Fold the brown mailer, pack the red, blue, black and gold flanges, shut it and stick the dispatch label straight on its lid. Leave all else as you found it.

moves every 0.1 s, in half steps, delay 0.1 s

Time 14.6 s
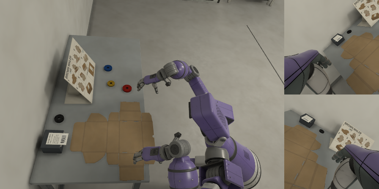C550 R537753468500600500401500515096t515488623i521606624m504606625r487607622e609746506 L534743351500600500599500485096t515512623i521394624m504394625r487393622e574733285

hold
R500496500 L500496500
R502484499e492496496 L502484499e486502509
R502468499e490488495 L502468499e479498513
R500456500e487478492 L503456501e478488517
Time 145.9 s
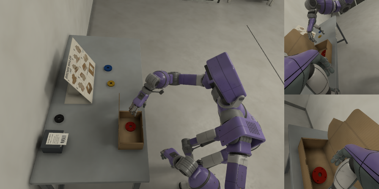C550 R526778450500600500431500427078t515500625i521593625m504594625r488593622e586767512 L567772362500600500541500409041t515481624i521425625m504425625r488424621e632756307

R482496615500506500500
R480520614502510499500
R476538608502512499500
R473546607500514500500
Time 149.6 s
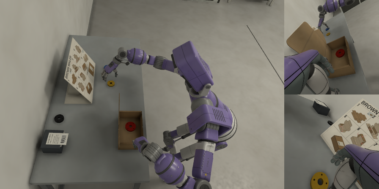C550 R473800534500600500416500445078t515500625i521593625m504594625r488593622e563764547 L529772376500600500542499409041t515481624i521425625m504425625r488424621e594756322

L502500413
L502500407
L502500420500498500500
L501500439
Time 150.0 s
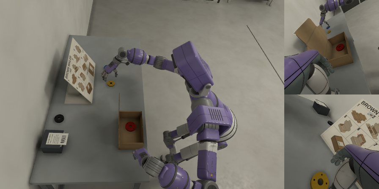C550 R473800534500600500416500445078t515500625i521593625m504594625r488593622e563764547 L530772358500600500542500409041t515481624i521425625m504425625r488424621e601753320

L502500466
hold
hold
hold
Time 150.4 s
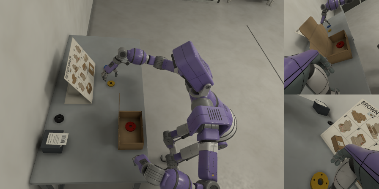C550 R473800534500600500416500445078t515500625i521593625m504594625r488593622e563764547 L530772352500600500543500410041t515481624i521425625m504425625r488424621e603753320

R501524497t500501500i500499500r500498500
R501548497t500509501i500494501m500497500
R501556497t500501500i500498500m500498500r500498500
R501550497t500507500i500496500m500498500
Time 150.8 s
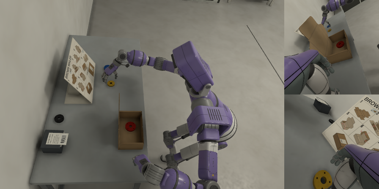C550 R473804533500600500416500445075t515503625i521591626m504593625r488592622e564765546 L530772352500600500543500410041t515481624i521425625m504425625r488424621e603753320

R501540497t501516499i500491500m500495500
R501532497t500501500i500498500m500496500r500497500
R501518497t500501500i500496500m500492500r500491500
Rt500495500i500501500m500489500r500488500
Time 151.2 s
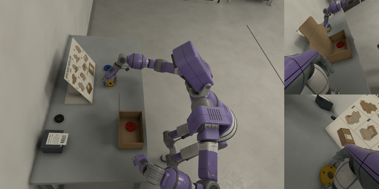C550 R473814533500600500416500445060t515512625i521585626m504588626r488590622e565769544 L530772352500600500543500410041t515481624i521425625m504425625r488424621e603753320

Rt500497500i500501500m500488500r500488500
R501502502m500488500r500489500
Rt501516498i500491499m500499499r500499500
Rt502535493i500480497m500497498
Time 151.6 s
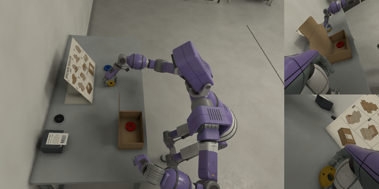C550 R473814533500600500416500445059t515507625i521585626m504576626r488575622e565769544 L530772352500600500543500410041t515481624i521425625m504425625r488424621e603753320

Rt503546487i500475496m500493497
R500494500t502539489m500487497
R500462500t503541487i499473494m501480495r500496500
R499420498r500495500
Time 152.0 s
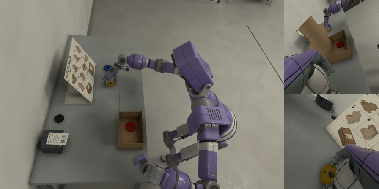C550 R473813533500600500416500445050t515516624i522580625m503581625r488578622e565769544 L530772352500600500543500410041t515481624i521425625m504425625r488424621e603753320

R501390497
R506380494500498500500
R529390474500490500500
R556410451500478500500
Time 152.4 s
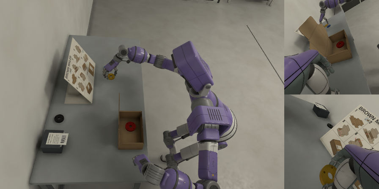C550 R474790532500600500417500444050t515515624i522579625m504579625r488573622e564762548 L530772352500600500543500410041t515481624i521425625m504425625r488424621e603753320

R577442433499470498500
R593466422497466499500 L500500500
R599478416497464499500
R599480414499464498500
